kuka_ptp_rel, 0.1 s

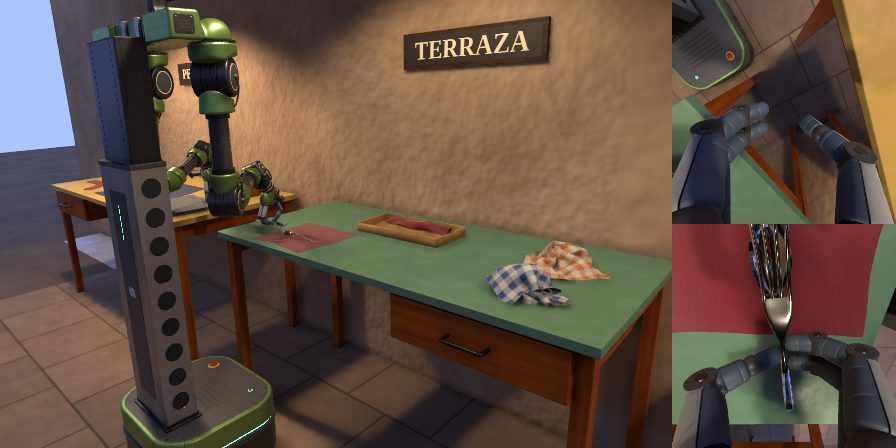R joints -40 -7 109 -23 -69 -144, 410 2 836, 0 0 -100, -99 -11 0, 3, tips 0 -11 128, 12 9 130, -12 9 131. L joints 23 -16 128 -22 -79 -148, 361 385 902, 0 0 -100, 54 84 0, 33, tips 0 26 146, 12 -25 147, -12 -25 146. Torso joints 660. Base. Camera -742 -1586 1355, 67 70 -26, 72 -70 -4

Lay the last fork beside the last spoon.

R: PTP_REL {A1 0.06, A2 -0.05, A3 0.05, A4 0.06, A5 0.04, A6 -0.06}
R: GRIP(0.0)
L: PTP_REL {A1 -0.10, A2 -0.03, A3 0.05, A4 -0.07, A5 -0.04, A6 0.07}
L: GRIP(33.3)
SET_base({forward 0.0, left -1.3, turn_left -0.01})
